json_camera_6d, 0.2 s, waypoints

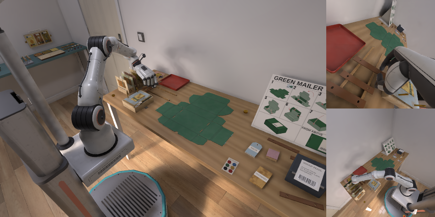R -91 -160 1373, 13 80 59, 74 31 -59, 5, tips 24 47 155, 26 82 156, 9 64 89, -14 60 80, -31 59 72. Base. Camera 749, -10 -79 -60
{"arm": {"position": [-0.091, -0.160, 1.373], "rotation": [0.656, -0.515, 0.552, 0.744, 0.315, -0.590], "gripper": 0.005, "thumb": [0.024, 0.047, 0.155], "index": [0.026, 0.082, 0.156], "middle": [0.009, 0.064, 0.089], "ring": [-0.014, 0.060, 0.080], "little": [-0.031, 0.059, 0.072]}, "base": [0.000, 0.000, 0.000]}

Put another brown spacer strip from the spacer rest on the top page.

{"arm": {"position": [-0.109, -0.180, 1.342], "rotation": [0.662, -0.516, 0.544, 0.738, 0.321, -0.593], "gripper": 0.000, "thumb": [0.025, 0.059, 0.149], "index": [0.027, 0.071, 0.151], "middle": [0.009, 0.064, 0.089], "ring": [-0.014, 0.060, 0.079], "little": [-0.031, 0.059, 0.072]}, "base": [0.000, 0.000, 0.000]}
